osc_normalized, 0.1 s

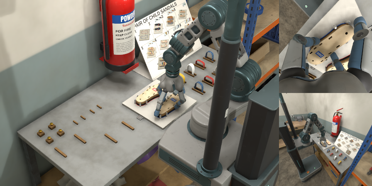R 341 -131 42, 0 1 -100, 100 5 0, 51, tips 0 -35 157, 103 0 153, 0 35 157, -102 0 153. Base. Camera -504 1022 1263, 52 -58 -63, -74 -67 0

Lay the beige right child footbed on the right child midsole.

[0.001, -0.001, -0.003, 0.000, 0.000, 0.000, 0.37, 0.000, -0.013, 0.000, 0.000, 0.000, 0.000, 0.000, 0.019, 0.000, 0.000, 0.000, 0.000, 0.000, 0.000, 0.000]
